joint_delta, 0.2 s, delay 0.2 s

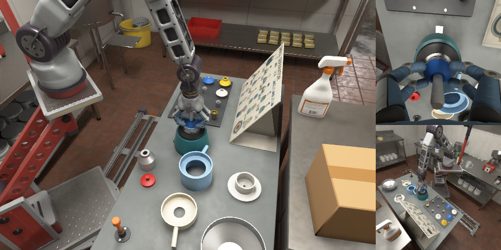R joints 45 45 115 0 19 0, 549 -351 903, 0 0 -100, 71 -71 1, 39, tips 18 -29 130, 18 27 130, -18 26 130, -18 -27 130. Torso joints 544. Base. Camera 153 -955 1625, 37 60 -71, 83 -55 -3

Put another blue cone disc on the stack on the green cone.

R500499501500501500497t500501500i500499500m500499500r500501500 B500500500
